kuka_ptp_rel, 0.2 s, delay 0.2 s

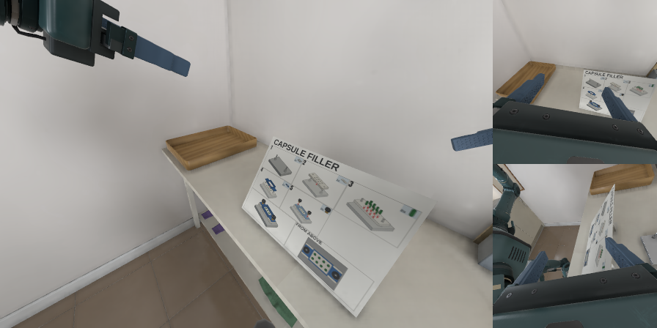R joints 78 95 -41 114 -34 77 -29, 335 -287 1247, 30 80 -52, 90 -42 -12, 110. L joints 98 54 -35 122 -97 86 23, 415 173 1359, 82 -46 -35, -56 -79 -26, 110. Torso joints 395. Base. Head 5 31. Camera 120 8 1346, 85 8 -52, 9 -100 0

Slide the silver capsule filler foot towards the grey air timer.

R: PTP_REL {A1 0.06, A2 -0.27, A3 0.19, A4 0.14, A5 -0.24, A6 -0.03, A7 0.44}
L: PTP_REL {A1 -0.24, A2 0.33, A3 0.20, A4 0.02, A5 0.18, A6 -0.18, A7 -0.20}
SET_base({forward 0.4, left -0.4, turn_left 0.00})
